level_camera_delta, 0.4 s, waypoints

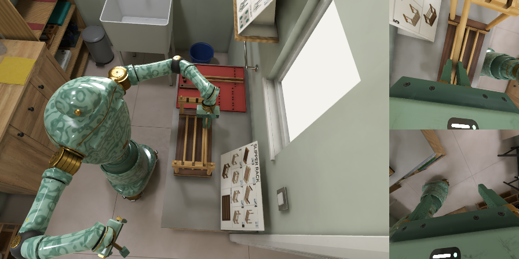R -278 987 -11, 0 100 0, -35 0 -94, 110. L 97 1043 517, -1 93 -37, -100 0 4, 12. Base. Camera 1297, 3 90 43, 100 -3 0

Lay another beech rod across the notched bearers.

R500500500500500500500 L499520497500501500488 B500500500
